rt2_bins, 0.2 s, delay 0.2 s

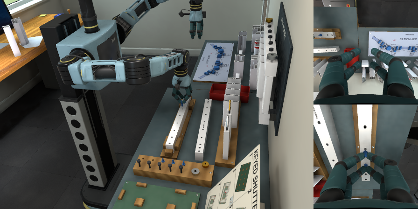R 433 47 91, 0 0 -100, -100 -1 0, 1, tips 19 -9 131, 19 8 132, -19 6 130, -19 -5 130. L 448 366 290, 0 0 -100, -1 100 0, 22, tips 19 19 131, 19 -19 131, -19 -19 131, -19 19 131. Base. Camera 724 -1054 834, -30 77 -56, 95 30 -10

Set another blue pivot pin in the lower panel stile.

0 128 128 124 128 128 128 255 128 128 128 128 128 128 128 128 128 128 128 128 128 128 128 128 128 128 204 128 128 128 128 128 128 128 128 128 128 128 128 128 128 128
